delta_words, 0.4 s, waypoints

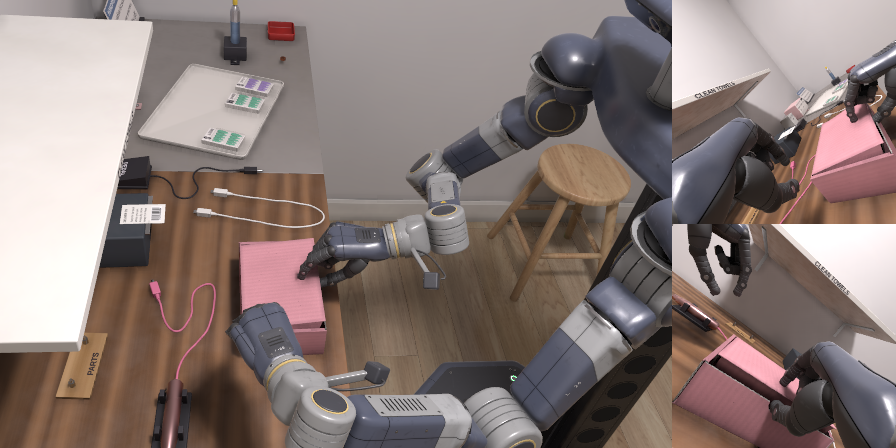R 44 831 752, -59 80 -7, -80 -59 -9, 9, tips 15 33 123, 15 69 126, 7 44 66, -10 41 59, -22 41 53. L -35 773 585, -26 81 53, 36 59 -72, 10, tips 15 -29 124, 15 -64 125, 6 -44 74, -10 -40 66, -21 -39 60. Base. Camera 904, 7 68 73, 100 -10 0

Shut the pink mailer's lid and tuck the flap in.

R right 2 down 16 away 1 tipright 2 open 2t500496500i500498499m500500505r500499504l500499503 L right 0 tipaway 0 open 1i500499500m500500500r500500500l500500500 B500500500
